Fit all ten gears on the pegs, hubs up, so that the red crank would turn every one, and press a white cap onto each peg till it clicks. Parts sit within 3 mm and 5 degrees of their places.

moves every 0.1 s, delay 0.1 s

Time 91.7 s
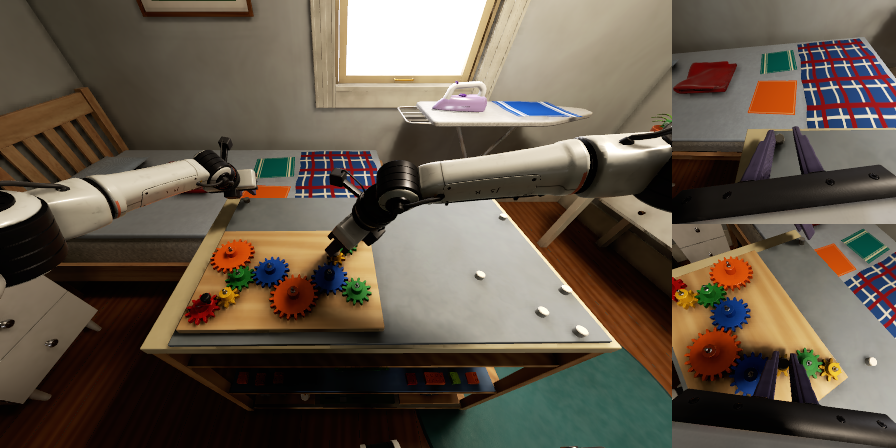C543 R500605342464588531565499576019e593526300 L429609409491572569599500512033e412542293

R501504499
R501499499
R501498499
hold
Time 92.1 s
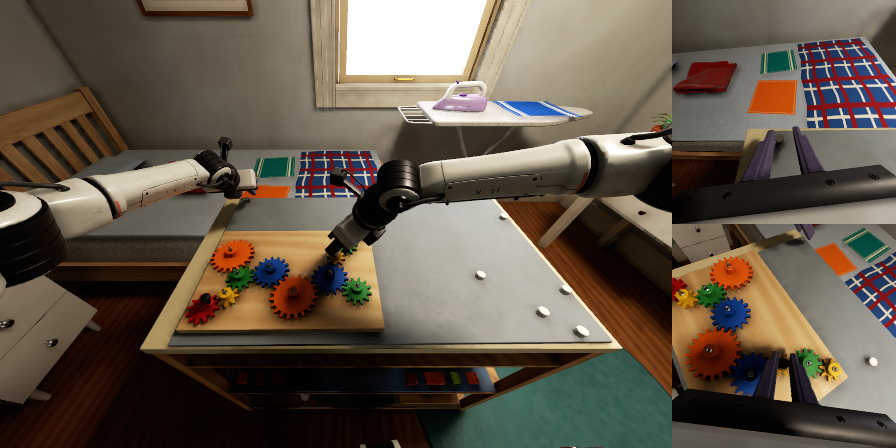C543 R500605341464588531565500576019e594526299 L429609408491572569599500512033e412542293

hold
hold
R501497499500500500511
hold
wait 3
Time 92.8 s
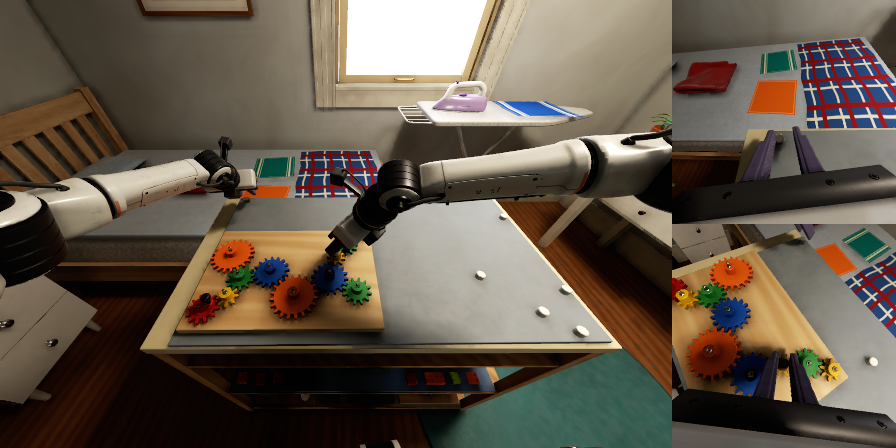C543 R500605341464588531565500576023e594526299 L429609408491572569599500512033e412542293

hold
R500499501
R501494501
R504488502500501500500
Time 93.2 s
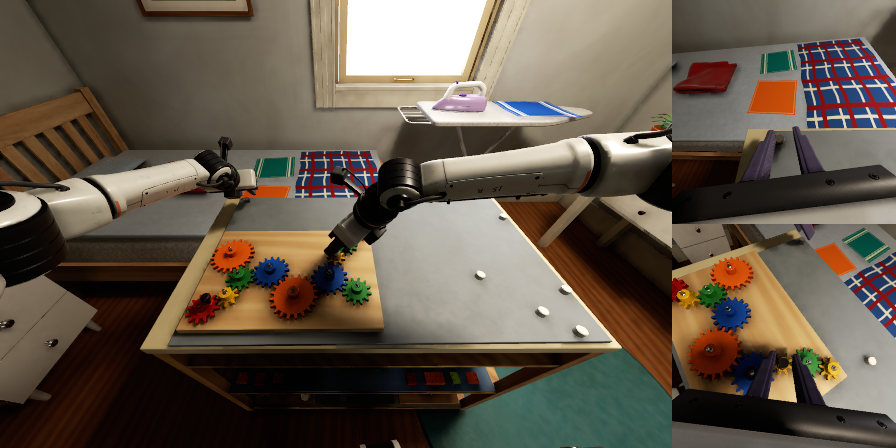C543 R500604341464588531565500576030e594526299 L429609408491572569599500512033e412542293

R513485504500503500500
R522486507500505500500e516491490
R533488512500507500500e522493486
R542491515500509500505e526497483
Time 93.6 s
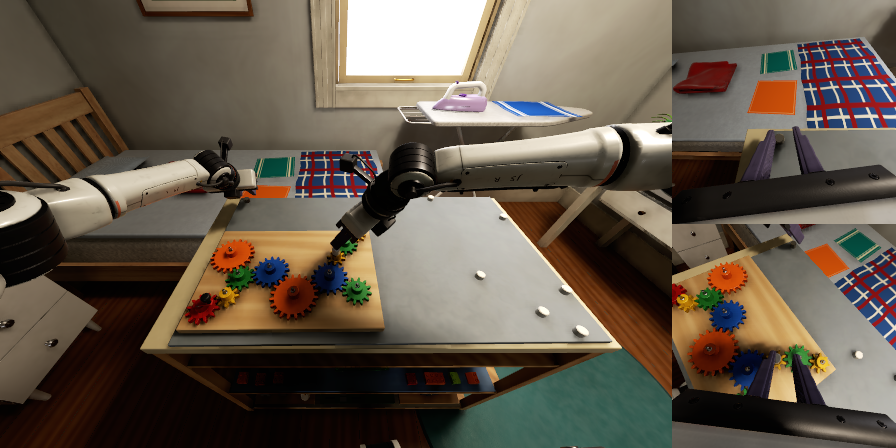C543 R505599343465588533568500573030e598523297 L429609409491572569599500512033e412542293

R548493517500511501500e529501480
R551495518501511501500e529502478
R552497518501511500500
R552499518500512500500
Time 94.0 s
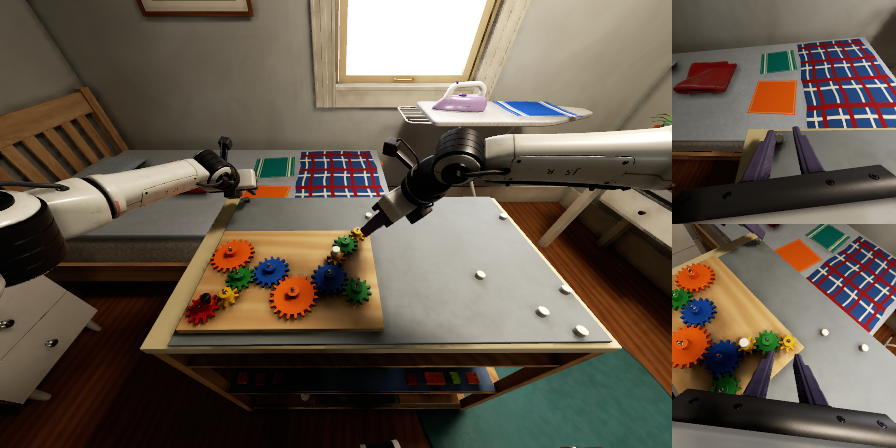C543 R526595350469587538578500562035e611523287 L429609409491572569599500512033e412542293

R553501518500512500500
R552503518501512500500
R552504518501512500500
R552505518501512500500e513505484
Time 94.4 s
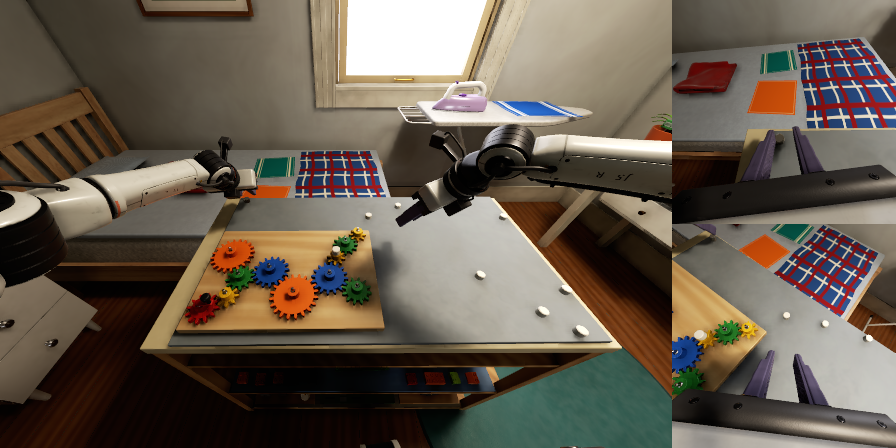C543 R549595357476587544588500547035e620526278 L429609409491572569599500512033e412542293

R552506518501512500500e511503485
R552506518501511499500e508504489
R553508518501512499500e507504490
R553508518501512500500
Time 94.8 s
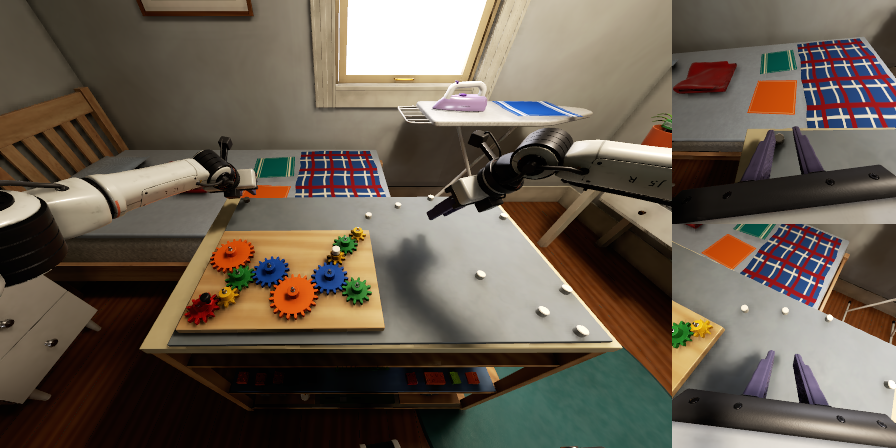C543 R570597364483586548594500533035e625528271 L429609409491572569599500512033e412542293

R552509518501512500500
R552509518501512500500
R552509518501512500500
R552509518501512500500
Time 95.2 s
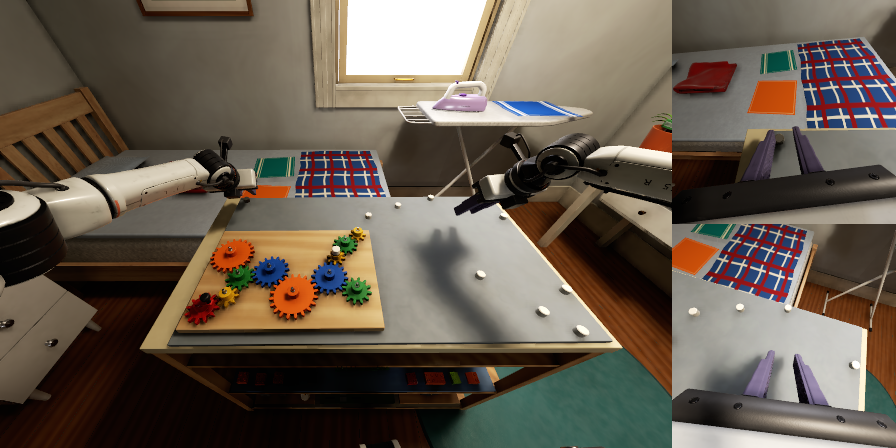C543 R596602372493586551599500513035e627531269 L429609409491572569599500512033e412542293

R552508518501511500500
R552508517501511499500
R549508516501511499500e493502511
R543507515501510499500e492502511
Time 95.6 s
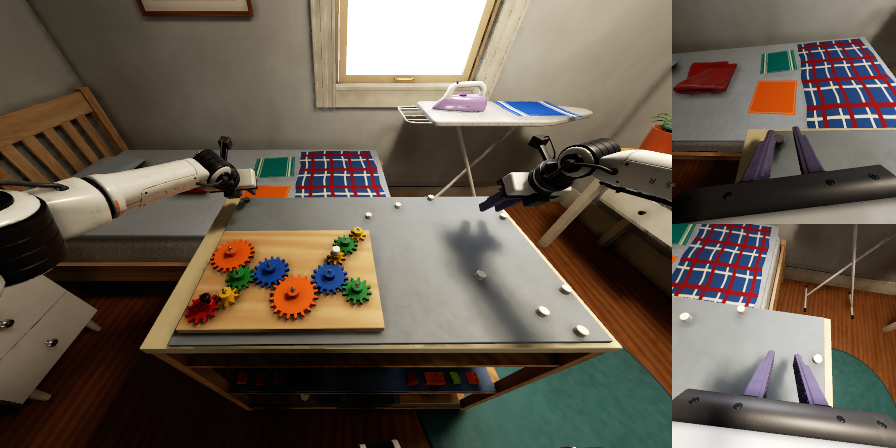C543 R619606380502585552600501496035e626533271 L429609409491572569599500512033e412542293

R534506512501508499500e492503511
R524506508501506499500
R514504505
R506503502
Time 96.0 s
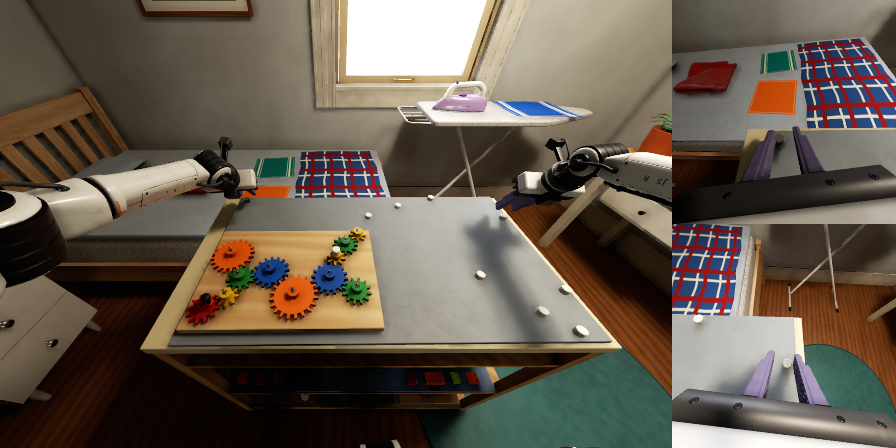C543 R634609384508585552599500485035e623535276 L429609409491572569599500512033e412542293

R502502501500501500500
hold
hold
hold
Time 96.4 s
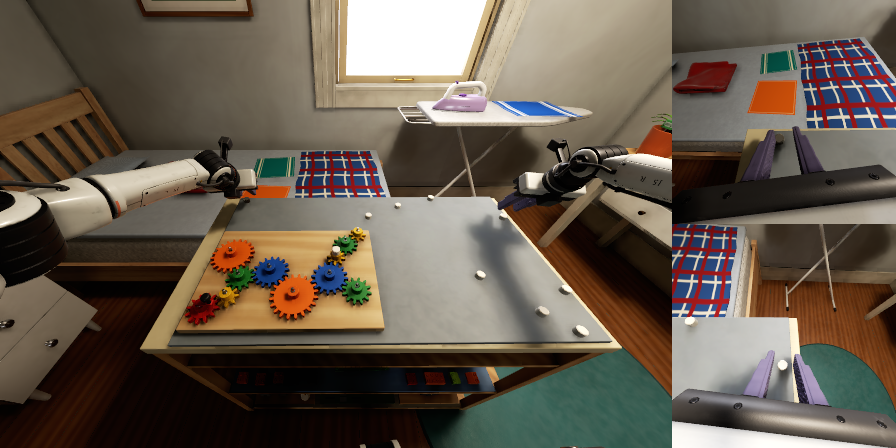C543 R636610385509585552598500482035e622535277 L429609409491572569599500512033e412542293

R500510500
R500520499
R500519500
R500512500
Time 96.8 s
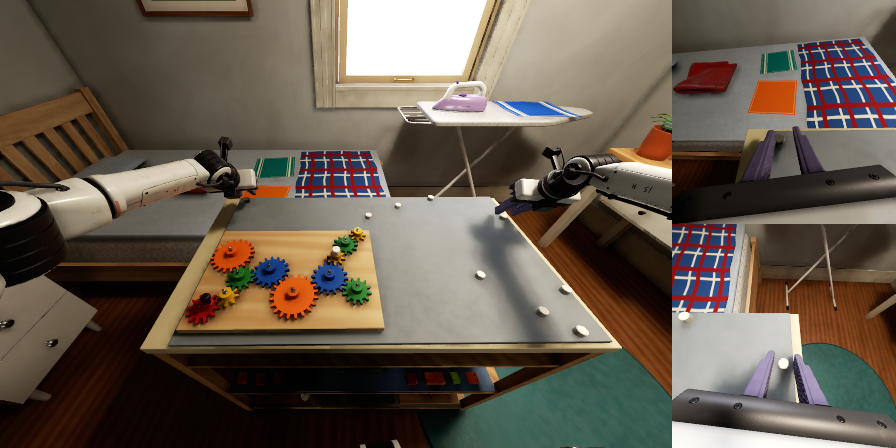C543 R636615385509585552598500482035e622537277 L429609408491572569599500512033e412542293

hold
R500502500
hold
R500500500500500500465
hold
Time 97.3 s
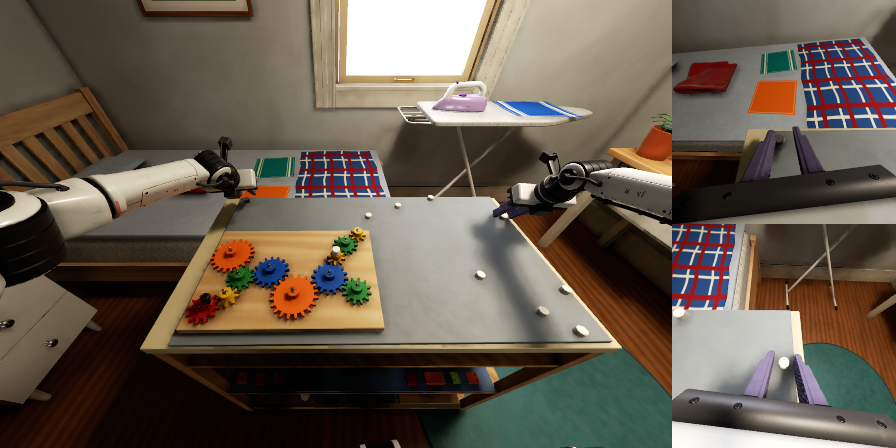C543 R636617385509585552598500482035e621538278 L429609409491572569599500512033e412542293

hold
hold
hold
hold
R497496499500499500500
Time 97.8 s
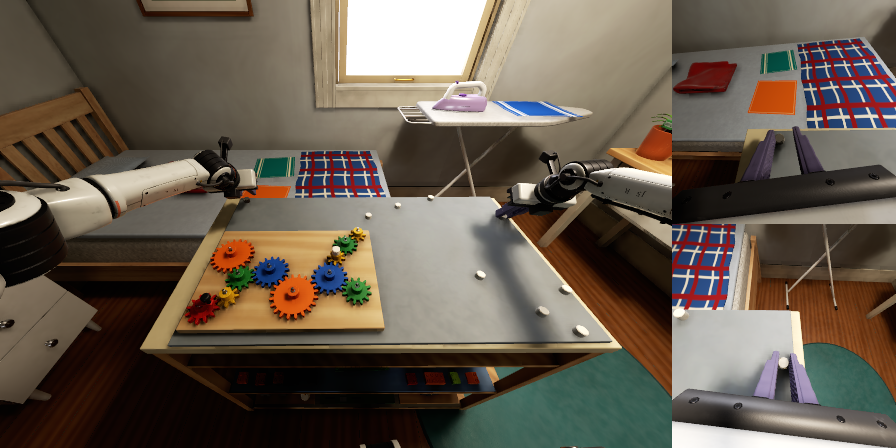C543 R636617385509585552598500482019e621538278 L429609409491572569599500512033e412542293

R493489498
R485485496500497500500
R475484493500495500500
R465485490500493500500
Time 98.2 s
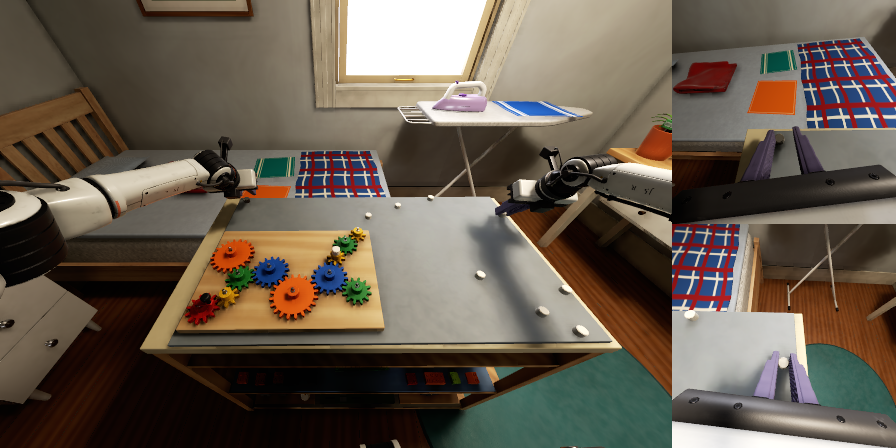C543 R633613384508585553599500485019e623536276 L429609409491572569599500512033e412542293

R455487488499491500500
R450488487499490500500
R448489486500490500500e503492495
R447490486500490501500
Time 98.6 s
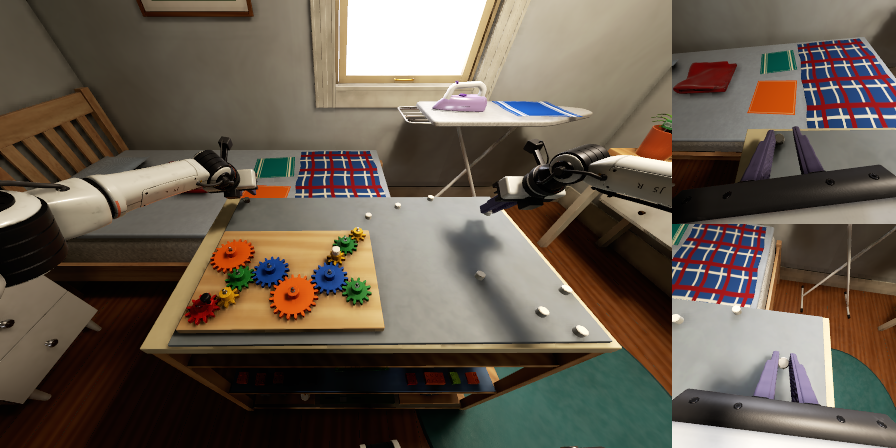C543 R614607379502585553600499497019e626533271 L429609409491572569599500512033e412542293

R447492485499489501500
R448493486499489500500
R447494486500490500500
R447495485500490501500e494494508
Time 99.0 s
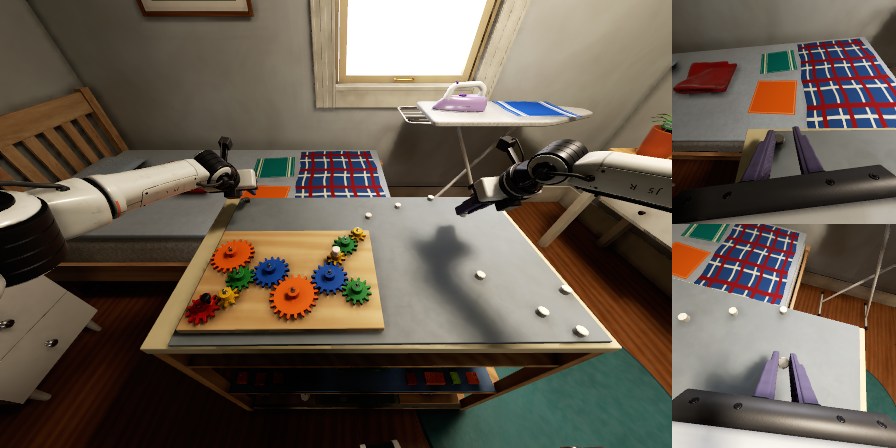C543 R591603374494585553599499513019e626531271 L429609409491572569599500512033e412542293

R448495485500489501500
R448496486499489500500
R447497486499490500500
R447498485500490501500
